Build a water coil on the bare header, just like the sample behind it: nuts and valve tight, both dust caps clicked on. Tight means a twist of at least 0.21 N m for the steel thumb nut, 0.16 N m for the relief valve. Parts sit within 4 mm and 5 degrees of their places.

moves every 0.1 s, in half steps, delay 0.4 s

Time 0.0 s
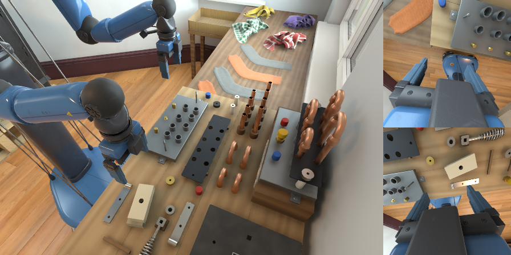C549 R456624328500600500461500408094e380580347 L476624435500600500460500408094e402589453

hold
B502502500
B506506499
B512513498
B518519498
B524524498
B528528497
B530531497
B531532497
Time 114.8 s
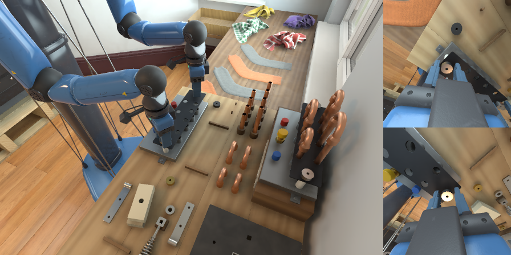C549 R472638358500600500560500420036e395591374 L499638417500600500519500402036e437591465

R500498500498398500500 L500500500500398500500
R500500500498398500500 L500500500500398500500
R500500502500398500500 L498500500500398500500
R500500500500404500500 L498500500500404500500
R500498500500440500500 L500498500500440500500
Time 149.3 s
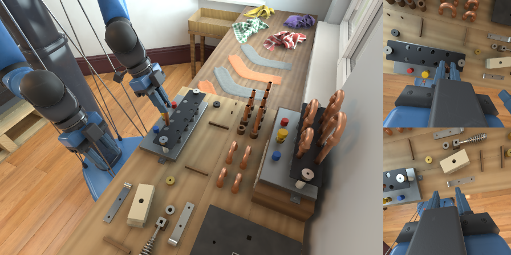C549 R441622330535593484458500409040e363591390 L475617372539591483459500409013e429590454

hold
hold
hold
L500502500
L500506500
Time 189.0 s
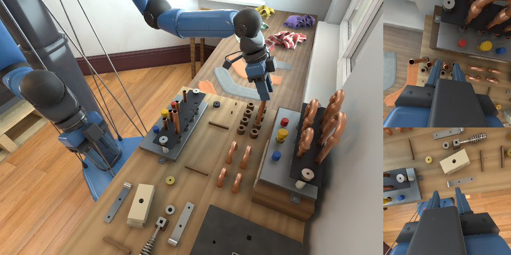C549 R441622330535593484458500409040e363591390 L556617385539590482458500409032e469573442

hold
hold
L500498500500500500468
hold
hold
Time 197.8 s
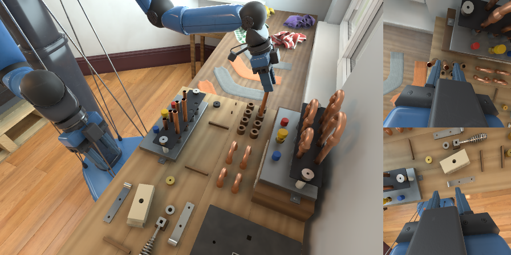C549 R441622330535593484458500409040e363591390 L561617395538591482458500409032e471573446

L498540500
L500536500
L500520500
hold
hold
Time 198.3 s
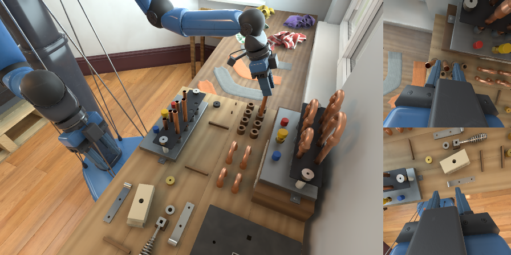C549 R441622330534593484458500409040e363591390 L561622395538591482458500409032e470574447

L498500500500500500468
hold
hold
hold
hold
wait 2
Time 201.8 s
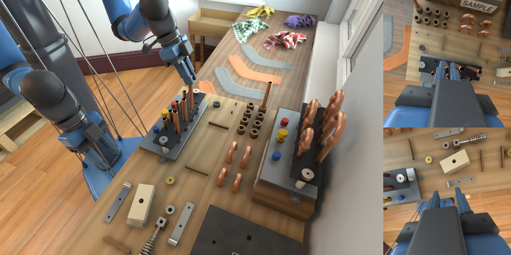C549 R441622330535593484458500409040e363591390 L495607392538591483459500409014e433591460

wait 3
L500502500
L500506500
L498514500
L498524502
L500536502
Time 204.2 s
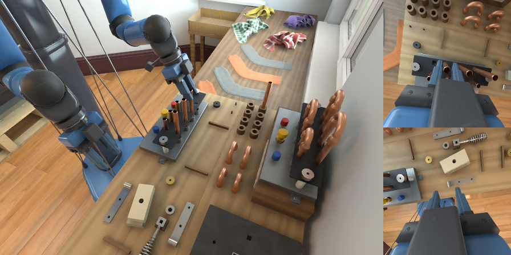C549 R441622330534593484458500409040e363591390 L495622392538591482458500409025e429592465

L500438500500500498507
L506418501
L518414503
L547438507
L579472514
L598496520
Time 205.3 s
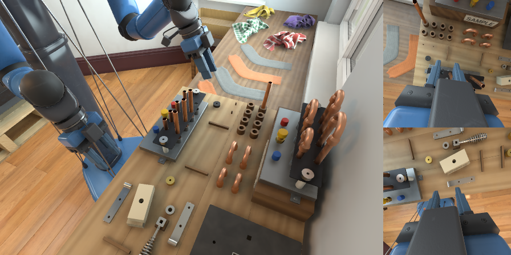C549 R441622330535593484458500409040e363591390 L514602396538591482458500409032e441589456

L608512519
L606514521
L600522520
L587532516
L553542508
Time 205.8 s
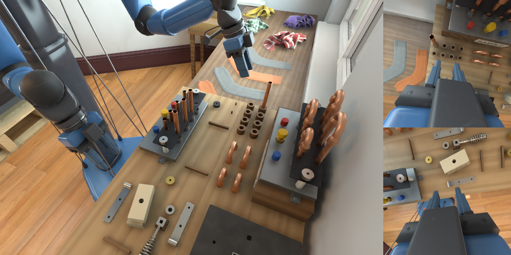C549 R441622330535593484458500409040e363591390 L544606401538591482458500409032e457583452

L522544503
L504528501
L498510500
hold
hold
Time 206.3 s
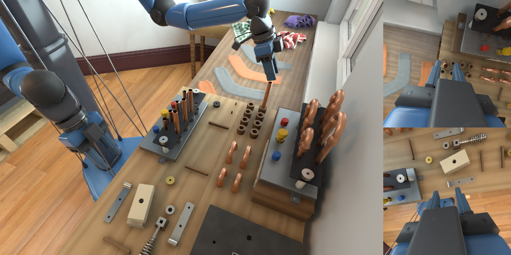C549 R441622330534593484458500409040e363591390 L565614405538591482458500409032e472574451

L500518498
L500538498
L500542500
L500534500
L500520502
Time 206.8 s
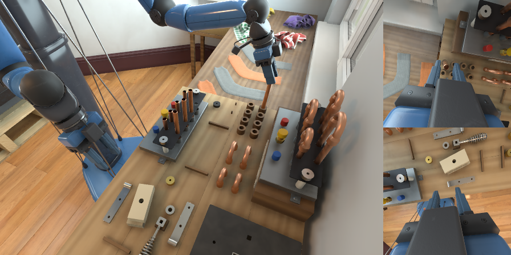C549 R441622330535593484458500409040e363591390 L566617405538591482458500409032e472574451

hold
hold
L498498500500500500468
hold
hold
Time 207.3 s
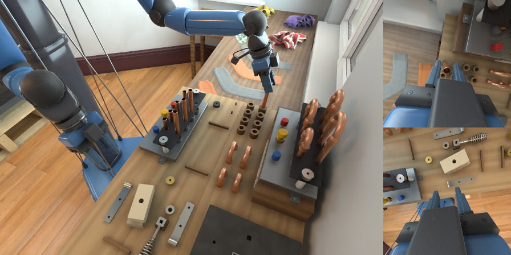C549 R441622330534593484458500409040e363591390 L566626405538591482458500409032e472575451

hold
hold
hold
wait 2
L502484500
L502466498
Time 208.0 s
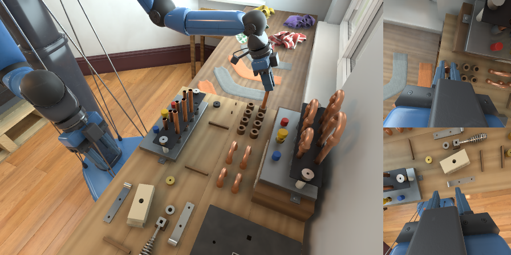C549 R441622330534593484458500409040e363591390 L566626405538591482458500409014e471575451

L500454498
L498450500
L494448499
L482450499
L452460498
L424470496
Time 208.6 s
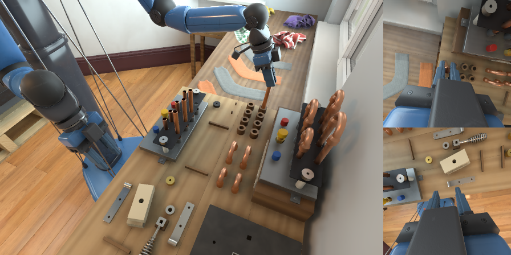C549 R441622330534593484458500409040e363591390 L566620405538591482458500409014e472574451

L406478495
L396484494
L394490493
L396492494
L396492494
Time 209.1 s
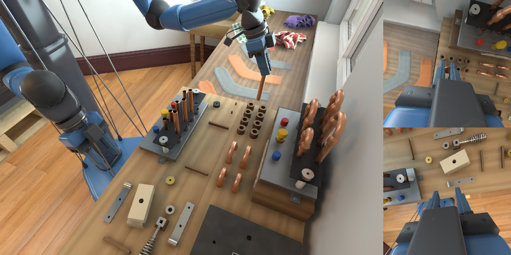C549 R441622330534593484458500409040e363591390 L556608405539591482458500409014e466578452

L395492496
L397492496
L402494495
L414500494
L430508495
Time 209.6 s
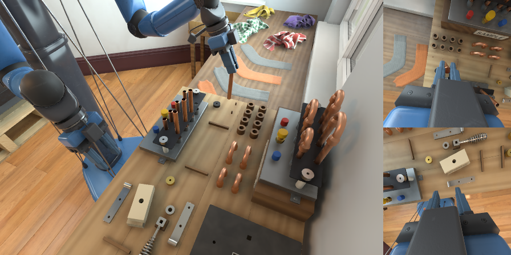C549 R441622330534593484458500409040e363591390 L527604403539590482458500409014e448587456

L454518497
L476522498
L490516500
L498510500
L500504500
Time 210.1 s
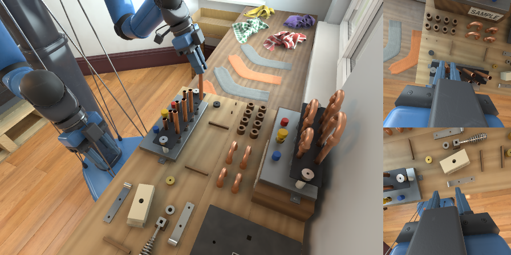C549 R441622330535593484458500409040e363591390 L503603401539590482458500409014e434591462

hold
L498500500
hold
L500500500
hold
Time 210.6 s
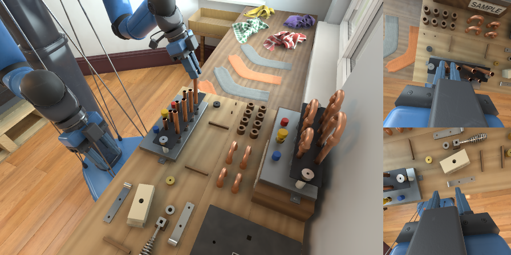C549 R441622330534593484458500409040e363591390 L500607401538591482458500409014e431592465

hold
L500502500
L500504500
L498514502
L498524502
L500536500
L500544500
L500546502
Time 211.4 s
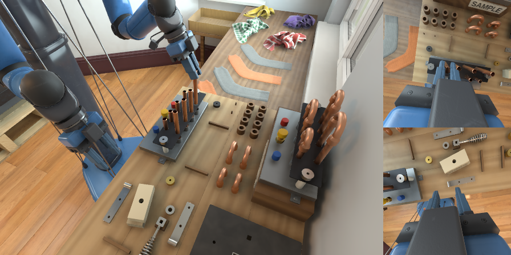C549 R441622330534593484458500409040e363591390 L500608401538591482458500409014e431592465

L500540500
L500522500
hold
L498502500
hold
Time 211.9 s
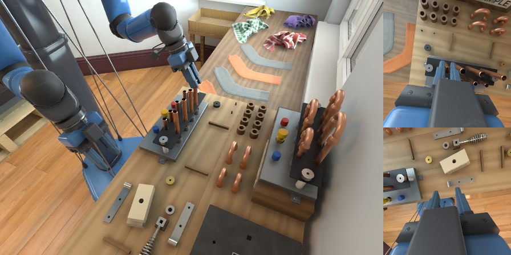C549 R441622330534593484458500409040e363591390 L500618401538591482458500409014e428593468

L500502500500500502514
L500502500500500502511
hold
hold
hold
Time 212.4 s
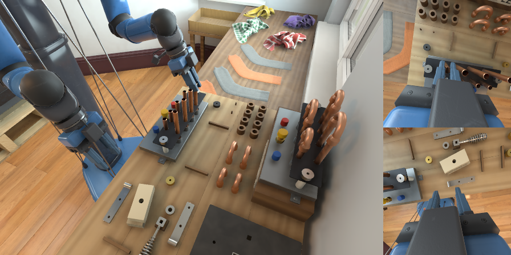C549 R441622330535593484458500409040e363591390 L500621401539590482458500409014e427593469

hold
hold
hold
R510480504500500500540 L500476500
R523466506500500500540 L500450502
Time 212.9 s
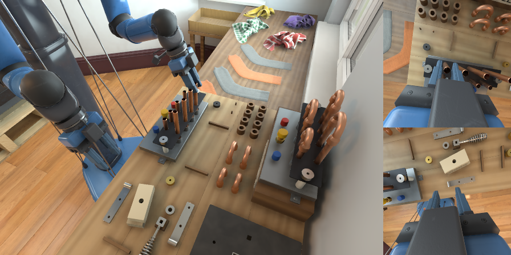C549 R441622330534593484458500409040e363591390 L500621401538591482458500409025e428593469

R551472512498500498540 L500438514
R578490520498500498540 L501442533502500502515
R593500525498500498534 L503466559
R601502528499500496500 L501492581
R601504530499500496500 L499508595502500502500
R599504530499500496500 L501514599
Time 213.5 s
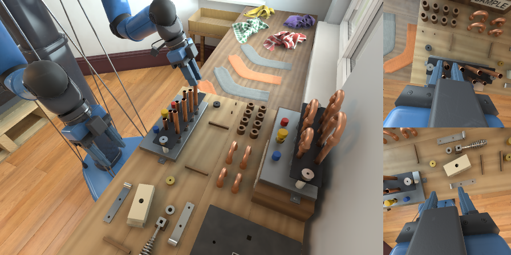C549 R447617332535592484458500409060e366592385 L499612403538591482458500409025e429593468

R597504525499500496500 L501516599502500502500
R597504525499498496500 L501516597
R599506526499498496500 L501516597502500502500
R599506526499500494500 L501516595
R599504526 L500524589
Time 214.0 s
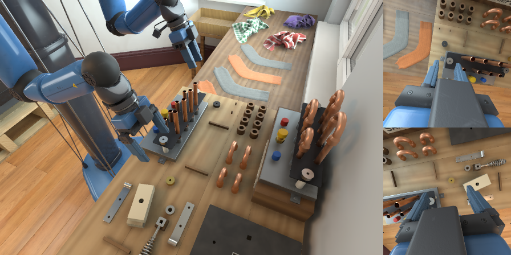C549 R474618339537591482458499409094e382593376 L500609424536591483458499409040e421593476

R599504526499500496500 L500532577502500500500
R599504526499500496500 L500538549
R597508525499500496500 L501538522
R590518522499500496500 L501524508502498500500
R578532518499500496500
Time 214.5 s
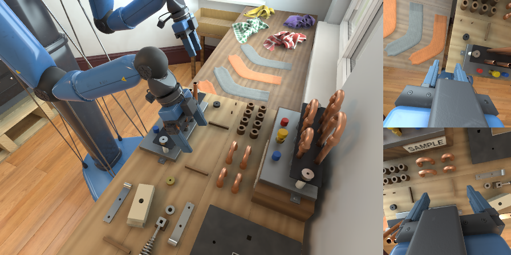C549 R501619347541589481458500409094e402590373 L500614451535592483458499409040e408592479

R551554512499498496500
R521572505499498496500
R504568501
R498550498
R496528497500500498500
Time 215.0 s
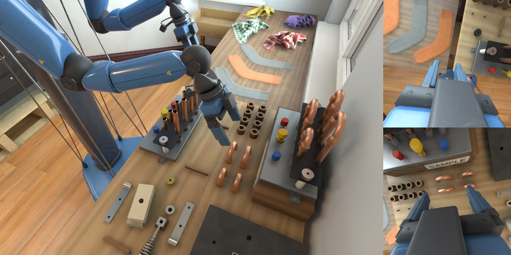C549 R526624354543588479458499409094e422581373 L500622458534593484458499409040e404591478

hold
hold
hold
R500518500
R500538500
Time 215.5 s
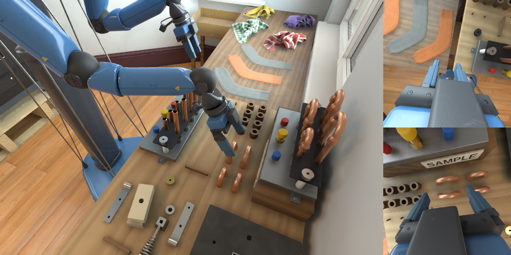C549 R529638355545587479459500409094e424580374 L500622458534593484458500409040e404591478

R500550500
R500552500
R500546500
R500534500
R498518502
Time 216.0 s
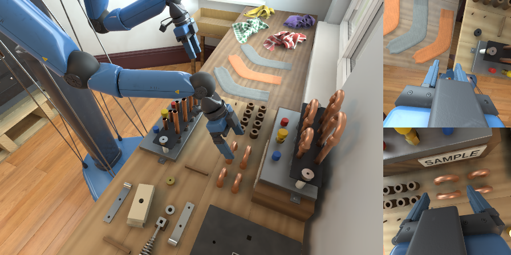C549 R529643355545587479459500409094e424580374 L500622458534593484458500409040e404591478

hold
R500500500
R500500500500500500460
R500500500500500500460
R500500500500500500460
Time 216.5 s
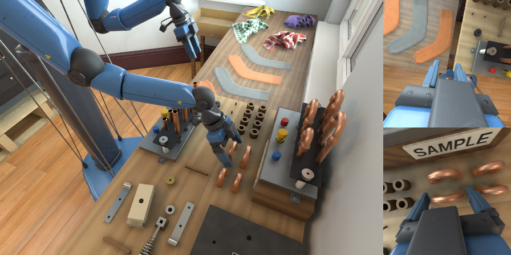C549 R529654355545587479459500409094e427578373 L500622458534593484458500409040e404591478

hold
R500498500500500500460
R500498500500500500490
R500498500500500500490
R500498500500500500490
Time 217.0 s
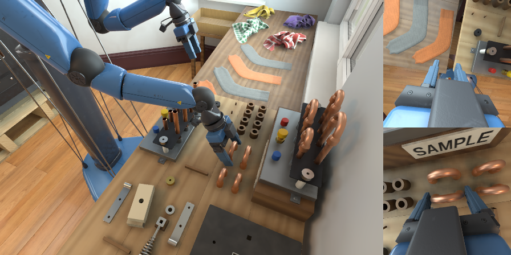C549 R529654355545587479459500409081e427578373 L500622458534593484458500409040e404591478

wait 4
R500492500
R502486500
R500484500
R500482500
R500482500
R500476500
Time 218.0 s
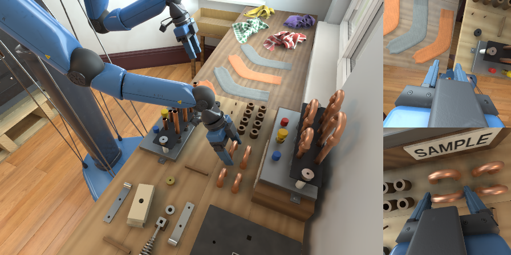C549 R530653355545587479459500409081e427578373 L500622458534593484458500409040e404591478

R498454500
R498428500
R500408500
R497400504
R480406521
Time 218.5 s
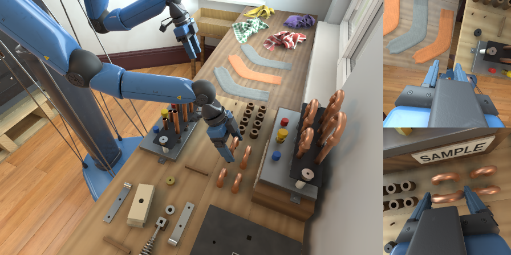C549 R530647355545587479459500409081e425579374 L500622458534593484458500409040e404591478

R461422542
R444444560
R432464572
R427472576
R427474576
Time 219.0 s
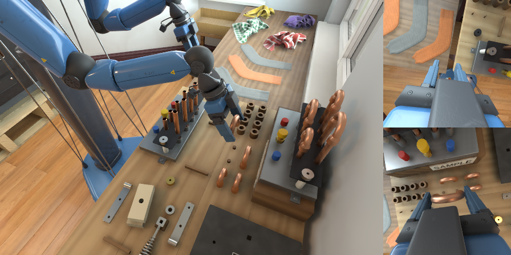C549 R527622358546586479459500409081e422581374 L500622457534593484458500409040e404591478

R427474576
R427476578
R427476576
R430478574
R439494565
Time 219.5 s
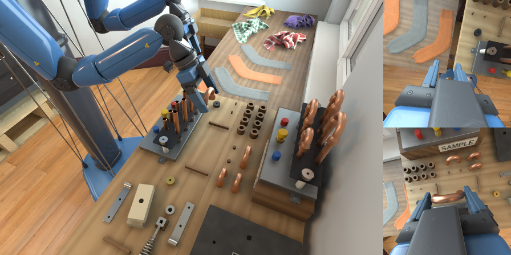C549 R508612377546586479459500409081e408588381 L500622458534593484458500409040e404591478

R451518551
R471546530
R488564512
R497562504
R500546502
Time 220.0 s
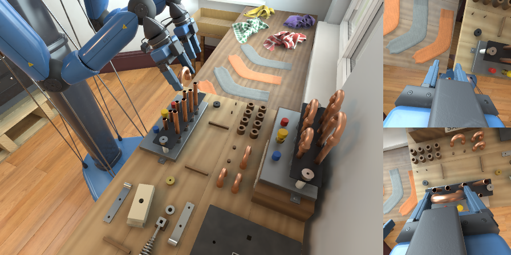C549 R489608396546586479459500409081e396591384 L500622458534593484458500409040e404591478

R500526502
R498510502
hold
R500502500
hold
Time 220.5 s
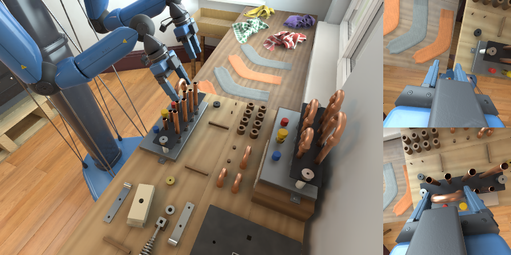C549 R487622399545587479458499409081e389592383 L500622457534593484458500409040e404591478

hold
hold
R500500500
R500504500
R498510500
R498518500
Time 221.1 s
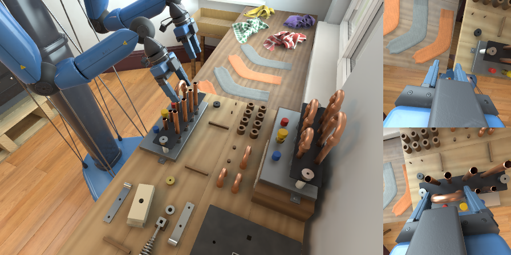C549 R487623399545587479459500409081e388592382 L500622458534593484458500409040e404591478

R500522500
R500520500
R498512500
hold
hold
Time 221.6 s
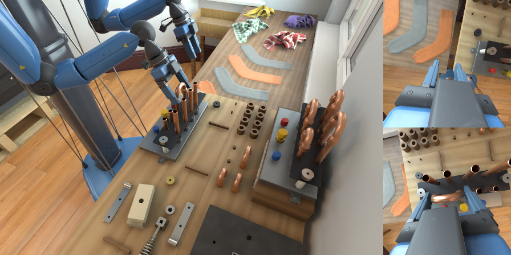C549 R487626399545587479458500409081e388592382 L500622458534593484458500409040e404591478

hold
R500502500500500500514
hold
hold
hold
hold
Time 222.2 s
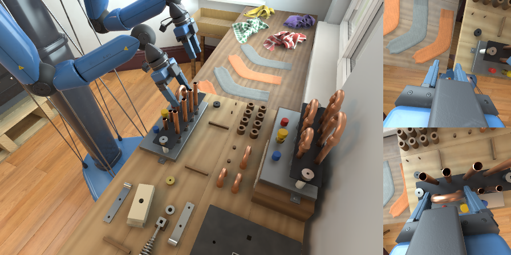C549 R487629399546586479459500409081e387593382 L500622458534593484458500409040e404591478

hold
R502470500
R502440500500500500480
R500414500
R500404498
R508412485
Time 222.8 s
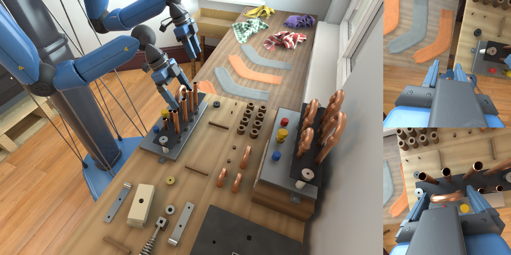C549 R487629399545587479459500409094e387593382 L500622458534593484458500409040e404591478

R515436466
R528474440
R539508417
R543526408
R543528406
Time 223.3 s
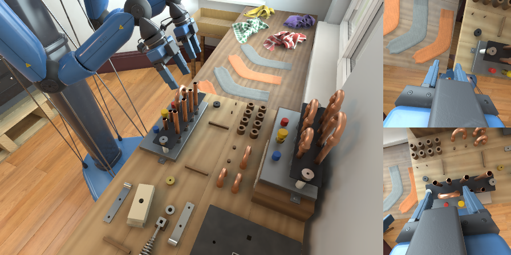C549 R487607398546587479459500409074e394591384 L500622458534593484458500409040e404591478

R546528404
R545528406
R543530406
R545530406
R545530406
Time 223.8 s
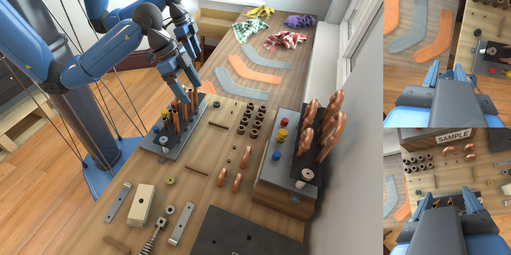C549 R498608376545587479459500409074e399590380 L500622457534593484458500409040e404591478

R543530406
R543536410
R539546417
R527566444
R512582474
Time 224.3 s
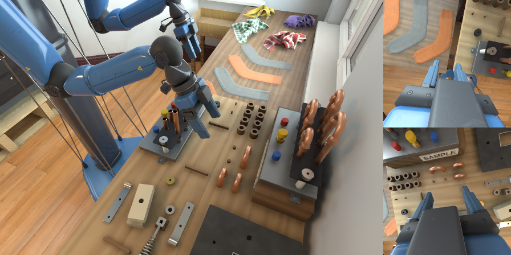C549 R510617350545587479459500409074e408588373 L500622458534593484458500409040e404591478

R503574492
R500554500
R500530502
hold
hold
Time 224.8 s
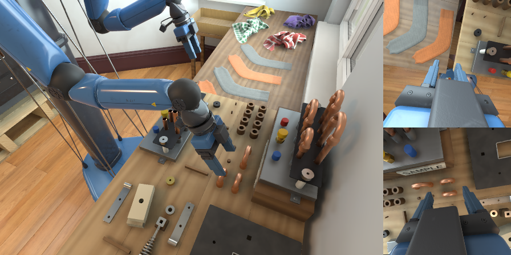C549 R519632332545587479459500409074e416584366 L500622457534593484458500409040e404591478

hold
R500516502
R500534502
R500544502
R500548502
